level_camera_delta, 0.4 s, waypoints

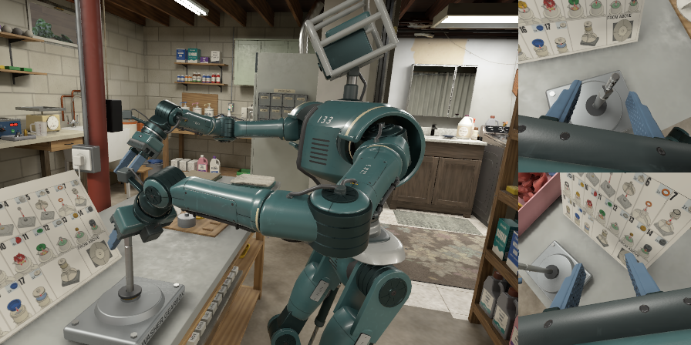R -356 220 873, -49 77 -41, -64 0 77, 55. L -263 312 662, -52 71 48, 67 0 74, 62. Base. Camera 507, 1 22 97, 100 -5 0

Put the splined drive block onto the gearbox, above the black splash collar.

R500500500 L511393521499503499496 B500500500
